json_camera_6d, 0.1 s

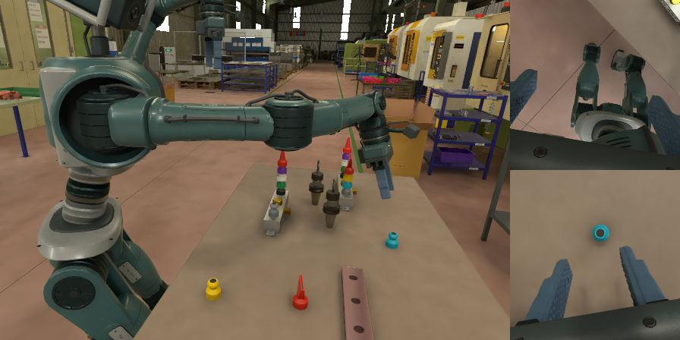R 322 48 819, 27 95 16, -47 27 -84, 49. L -123 -311 985, -2 94 34, 31 33 -89, 110. Base. Camera 457, 2 -94 -34
{"right": {"position": [0.322, 0.048, 0.819], "rotation": [0.840, -0.154, -0.521, -0.470, 0.275, -0.839], "gripper": 0.049}, "left": {"position": [-0.123, -0.311, 0.985], "rotation": [0.950, -0.086, 0.300, 0.311, 0.325, -0.893], "gripper": 0.110}, "base": [0.000, 0.000, 0.000]}

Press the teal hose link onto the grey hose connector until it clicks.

{"right": {"position": [0.339, 0.088, 0.817], "rotation": [0.834, -0.208, -0.511, -0.448, 0.284, -0.848], "gripper": 0.049}, "left": {"position": [-0.122, -0.311, 0.985], "rotation": [0.950, -0.086, 0.300, 0.311, 0.325, -0.893], "gripper": 0.110}, "base": [0.000, 0.000, 0.000]}
